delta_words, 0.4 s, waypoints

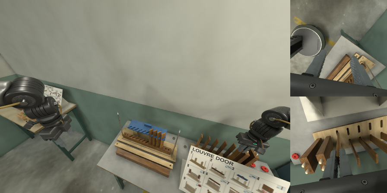R 577 591 298, 0 100 1, -93 0 36, 6. L -392 450 282, 0 100 0, -2 0 100, 52. Base. Camera 834, 0 56 83, 100 0 0

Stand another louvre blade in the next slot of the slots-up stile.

R left 88 up 51 away 32 cw 3 close 6 L away 1 B500500500
